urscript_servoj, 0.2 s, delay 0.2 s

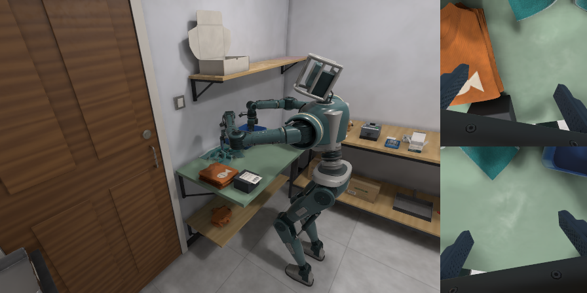R joints 85 17 -82 80 84 -96 37, 512 -51 183, 1 -1 -100, 42 -91 1, 110. L joints 82 39 -78 89 84 -97 23, 511 203 181, -1 1 -100, -43 -90 -1, 110. Torso joints 390. Base. Camera -296 1209 806, 60 -67 -43, -76 -64 -7
servoj([1.4860, 0.3035, -1.4270, 1.3905, 1.4575, -1.6733, 0.6422]) # right
rq_move(0) # right
servoj([1.4392, 0.6877, -1.3687, 1.5505, 1.4649, -1.7017, 0.4054]) # left
rq_move(0) # left
set_torso([0.390])
set_base([0.000, 0.000, 0.0000])

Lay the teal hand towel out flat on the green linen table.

servoj([1.4654, 0.2562, -1.4475, 1.3257, 1.4309, -1.6460, 0.5383]) # right
rq_move(93) # right
servoj([1.4164, 0.6568, -1.3851, 1.5052, 1.4324, -1.6629, 0.2327]) # left
rq_move(93) # left
